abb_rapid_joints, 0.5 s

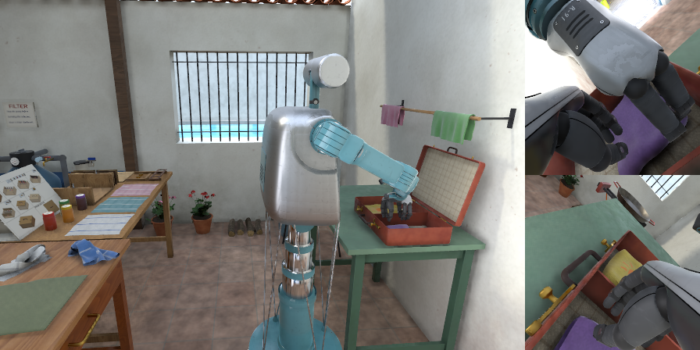R joints 66 -3 -95 52 96 -41 -46, 450 117 85, 1 0 -100, 1 100 0, 24, tips 15 27 124, 21 67 125, 4 66 126. L joints 65 20 -83 47 111 -57 -80, 524 117 84, 0 1 -100, 1 100 1, 11, tips 16 -36 123, 21 -62 124, 4 -62 124. Torso joints 402. Base. Camera -269 -1193 682, 9 96 -27, 100 -9 0
T_ROB_R: MoveAbsJ [65.9,-2.8,-94.8,51.9,96.0,-40.9,-45.9], vmax, fine, tool0;
T_ROB_R: g_MoveTo 24.4;
T_ROB_R: Set_thumb [15.1,27.0,124.3];
T_ROB_R: Set_index [21.1,66.7,125.3];
T_ROB_R: Set_middle [4.3,66.2,125.5];
T_ROB_L: MoveAbsJ [65.0,20.4,-83.2,47.3,110.9,-57.3,-79.9], vmax, fine, tool0;
T_ROB_L: g_MoveTo 11.1;
T_ROB_L: Set_thumb [15.6,-36.2,122.9];
T_ROB_L: Set_index [21.1,-62.3,124.3];
T_ROB_L: Set_middle [4.0,-62.3,124.3];
Set_torso [402.5];
Set_base [0.0,0.0,0.0];

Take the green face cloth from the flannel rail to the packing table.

T_ROB_R: MoveAbsJ [69.3,0.0,-93.6,59.3,93.1,-43.3,-39.2], vmax, fine, tool0;
T_ROB_R: Set_thumb [15.1,27.1,124.3];
T_ROB_R: Set_index [21.1,66.6,125.3];
T_ROB_R: Set_middle [4.3,66.1,125.6];
T_ROB_L: MoveAbsJ [68.3,24.1,-84.0,55.0,110.3,-58.2,-74.1], vmax, fine, tool0;
T_ROB_L: g_MoveTo 23.5;
T_ROB_L: Set_thumb [15.0,-27.7,124.4];
T_ROB_L: Set_index [21.1,-66.6,125.0];
T_ROB_L: Set_middle [4.0,-66.2,125.3];
